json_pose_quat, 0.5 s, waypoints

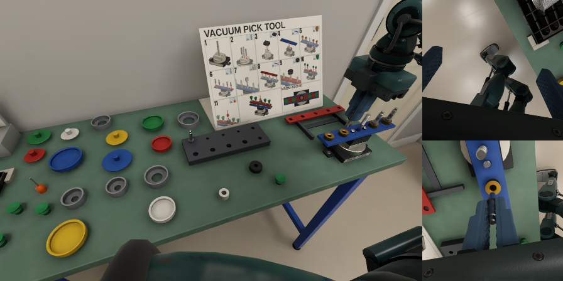R 378 -477 146, 0 1 -100, -100 -1 0, 9. L 252 479 217, 1 1 -100, 70 -71 0, 110. Base. Head -18 45. Camera 106 -25 453, 67 -22 -71, -31 -95 0
{"right": {"position": [0.378, -0.477, 0.146], "rotation": [0.001, -0.711, 0.703, 0.003], "gripper": 0.009}, "left": {"position": [0.252, 0.479, 0.217], "rotation": [0.001, -0.925, -0.379, -0.005], "gripper": 0.110}, "base": [0.000, 0.000, 0.000], "head": [-0.315, 0.787]}

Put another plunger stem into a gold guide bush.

{"right": {"position": [0.377, -0.480, 0.138], "rotation": [0.000, -0.711, 0.703, 0.000], "gripper": 0.000}, "left": {"rotation": [-0.001, -0.928, -0.372, -0.003]}, "head": [-0.313, 0.787]}
